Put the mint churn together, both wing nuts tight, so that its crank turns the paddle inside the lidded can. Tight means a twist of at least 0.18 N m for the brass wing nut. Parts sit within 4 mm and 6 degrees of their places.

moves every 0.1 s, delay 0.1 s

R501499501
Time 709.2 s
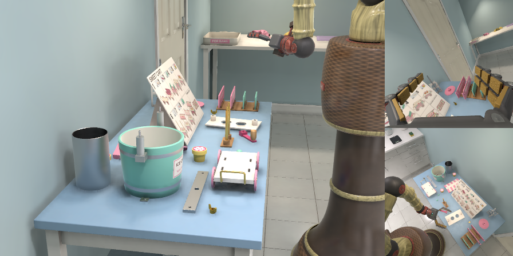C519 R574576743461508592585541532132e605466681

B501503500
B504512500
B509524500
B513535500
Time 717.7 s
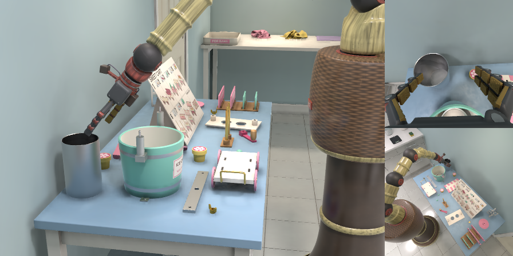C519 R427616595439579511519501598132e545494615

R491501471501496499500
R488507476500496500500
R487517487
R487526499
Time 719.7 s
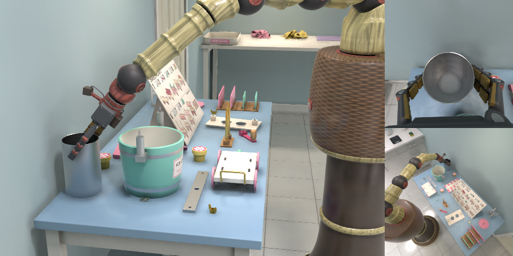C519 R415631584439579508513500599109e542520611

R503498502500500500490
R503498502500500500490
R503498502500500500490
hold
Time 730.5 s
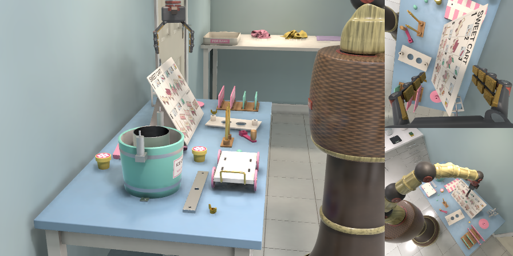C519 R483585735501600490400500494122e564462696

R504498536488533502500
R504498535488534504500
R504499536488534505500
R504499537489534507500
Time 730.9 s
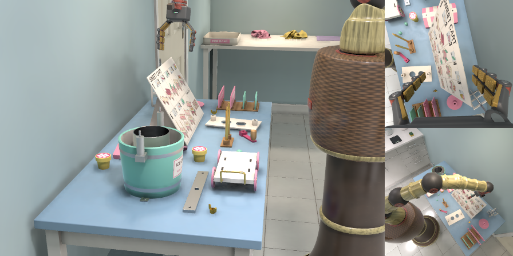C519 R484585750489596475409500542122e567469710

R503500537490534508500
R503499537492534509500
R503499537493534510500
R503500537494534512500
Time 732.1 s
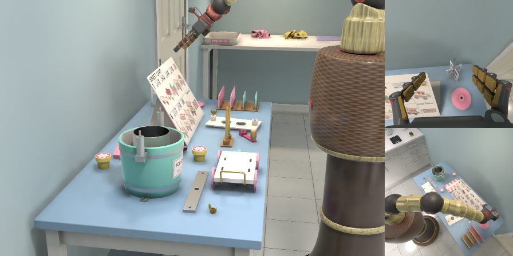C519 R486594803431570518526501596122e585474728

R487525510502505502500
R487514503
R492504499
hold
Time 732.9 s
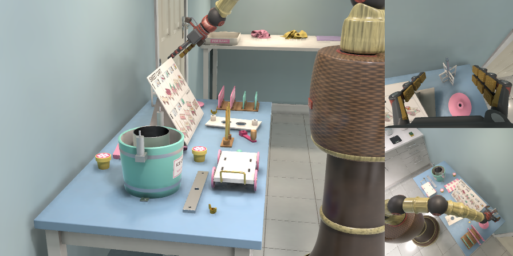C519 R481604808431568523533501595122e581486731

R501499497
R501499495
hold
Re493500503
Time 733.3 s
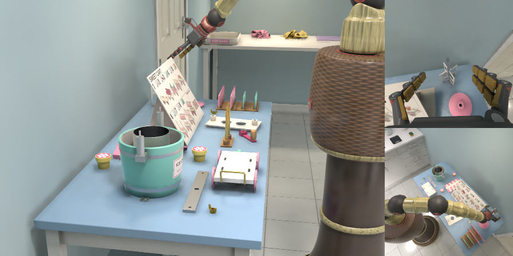C519 R481604808431568523532501595122e581487731

hold
hold
R492508501500500500460
R482517503501500500460
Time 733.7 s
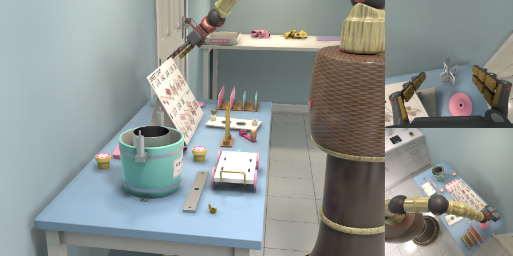C519 R481604808431568523533501595122e580486731

R476525504500500500460
R475524507
R478521506501501501460
R483516504501501501460
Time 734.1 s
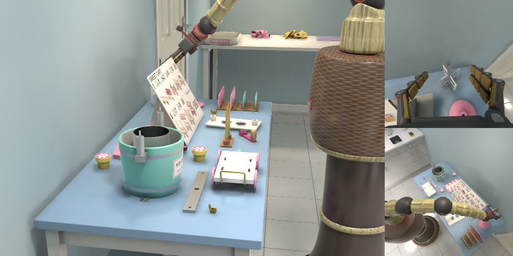C519 R470615811431569523532501595108e575499733

R489509502501500501460
R494505501500500500460
R498502499500500500466
hold
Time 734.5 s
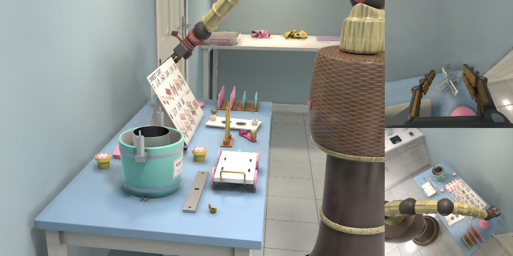C519 R465620813431569523533500595072e572509733

hold
hold
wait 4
R503496498
hold
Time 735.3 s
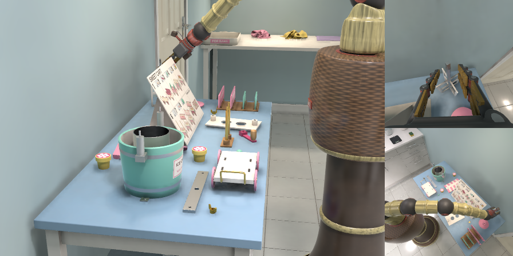C519 R465620813431569524533500595052e572509733

hold
R503498497
hold
R502498498500500500460
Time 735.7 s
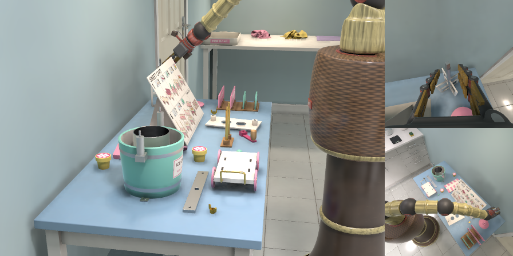C519 R465619813431569523533500595052e572509733

R502497498501500500460
R502497498501500501460
hold
R502497498500500500460
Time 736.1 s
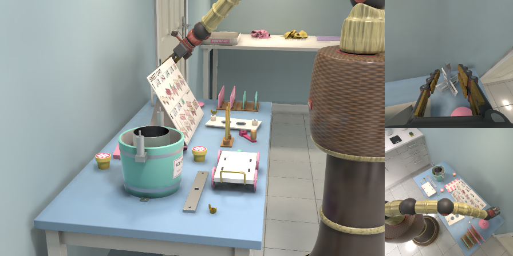C519 R465619813431568524533500595049e572509733

R502498498500500500460
R502498497500500500466
hold
hold
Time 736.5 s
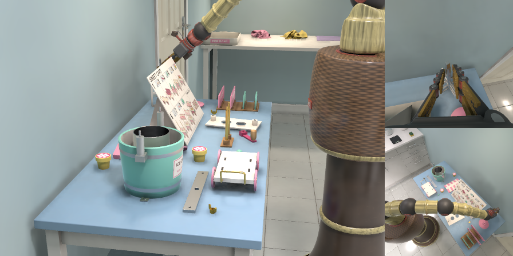C519 R465620813431568524533500595016e572509733

hold
hold
hold
R503482498
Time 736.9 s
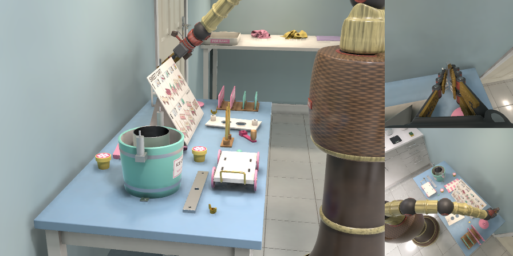C519 R465620812431568524533500595011e572509733

R503466498
R502447497
R503442494
R501438493
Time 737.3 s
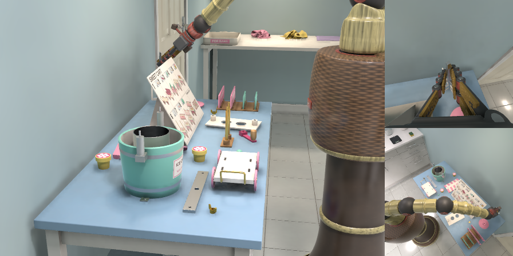C519 R466609812431568524533500594011e573499732

R500439491500499500500
R499440488500498500500
R499440485500497500500
R498442481500497500500
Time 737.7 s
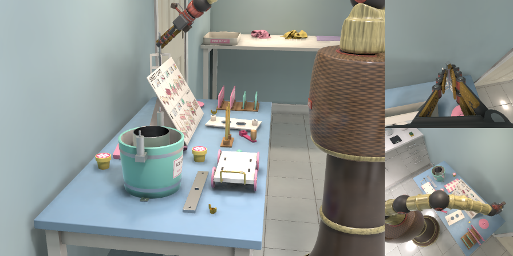C519 R465585810431568523532500595011e576481728

R497443476500497501500
R496447469500496501500
R495451463500495500500
R494459456500494500500
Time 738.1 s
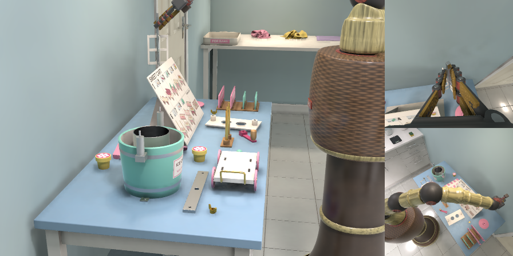C519 R463563801430568520528500596011e579465720

R492465451500494500500
R492474447500493501500
R491478444500492501500
R492485442500492500500
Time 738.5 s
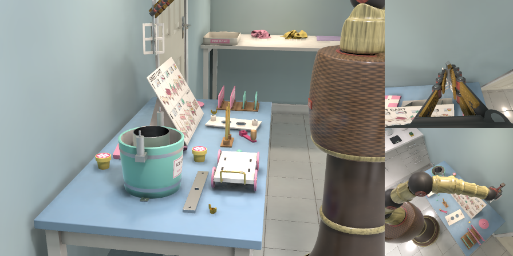C519 R460549782428568515520500598011e581452710

R493487442500492500500
R494491440499492500500
R495493440499492501500
R496495441500492500500
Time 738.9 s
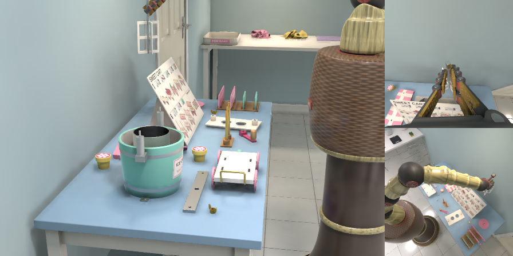C519 R456545759427568507509500600011e582445700

R497497441500491500500
R497497440500491500500
R498498440499491500500
R500497440499492500500
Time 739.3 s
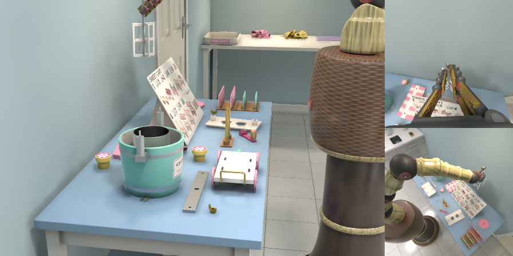C519 R454544735427568498497499600011e582440690

R501497441500492501500
R503498440500491501500
R504498440500491500500
R505499441499491500500
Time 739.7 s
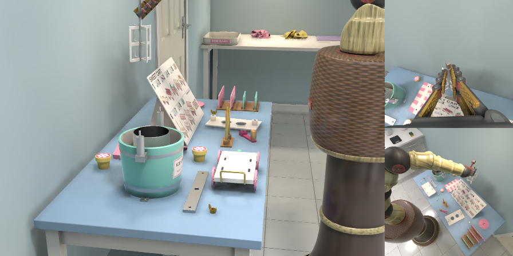C519 R453544710427568490486499599011e584436681

R505499441500491500500
R507501441500491500500
R507500441500491500500
R509502442499490500500
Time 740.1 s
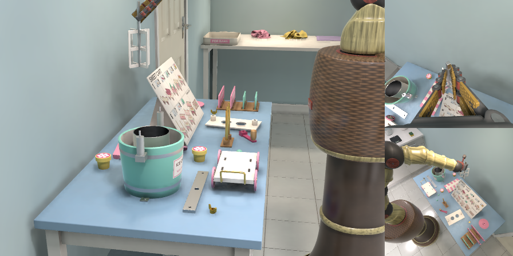C519 R454544686429568481474499597011e585434673

R509502443499490500500
R510503443499491500500
R511504442500491500500
R511504443500490501500
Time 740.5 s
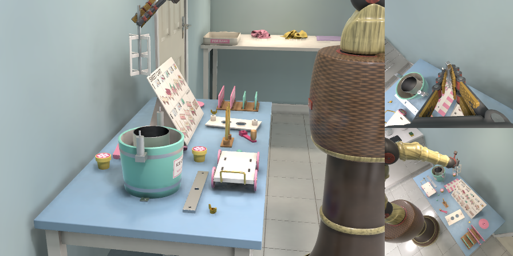C519 R457546662432568472462500592011e585433665

R511504443500490501500
R512506444499490500500
R513507444499491500500
R513508445499490500500
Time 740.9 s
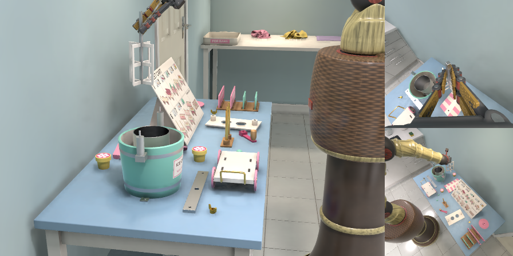C519 R461549638436568463450499586011e585433657

R513509445499490500500
R513511446500490500500
R513512447500491500500
R513514449499492500500
